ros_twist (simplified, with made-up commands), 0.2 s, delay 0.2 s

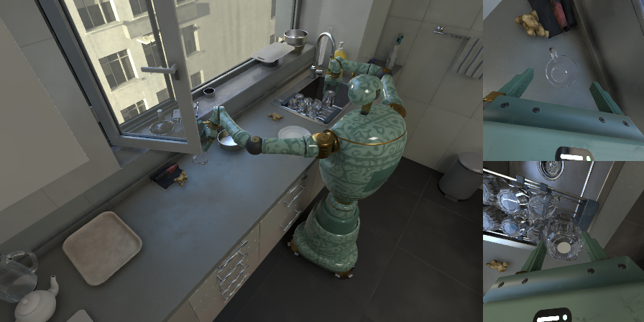R 567 -299 155, 0 4 -100, -65 -76 -3, 69. L 526 672 150, 14 49 -86, 97 -24 3, 110. Base. Camera -602 994 1137, 63 -31 -71, -47 -88 -3

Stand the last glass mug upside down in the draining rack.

right_twist: {linear: {x: -0.001, y: -0.004, z: -0.017}, angular: {x: 0.00, y: 0.00, z: 0.00}}
right_gripper: {position: 0.059}
left_twist: {linear: {x: 0.000, y: 0.008, z: -0.020}, angular: {x: 0.04, y: 0.00, z: 0.00}}
left_gripper: {position: 0.110}
cmd_vel: {linear: {x: 0.000, y: 0.000}, angular: {z: 0.00}}
